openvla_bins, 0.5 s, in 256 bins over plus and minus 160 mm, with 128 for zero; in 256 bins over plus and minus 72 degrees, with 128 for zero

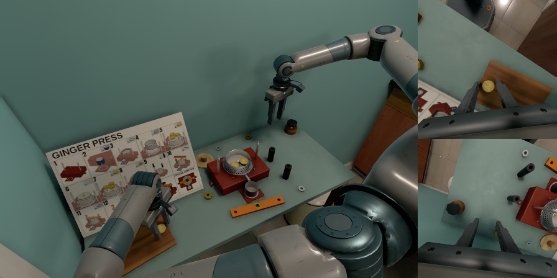R 303 -91 1098, 5 73 68, -80 44 -42, 50. L -167 317 858, 4 73 68, -42 63 -65, 49. Base. Camera 841, -4 -73 -68

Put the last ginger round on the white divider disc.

128 128 128 128 128 128 100 128 130 130 128 128 128 70 128 128 128
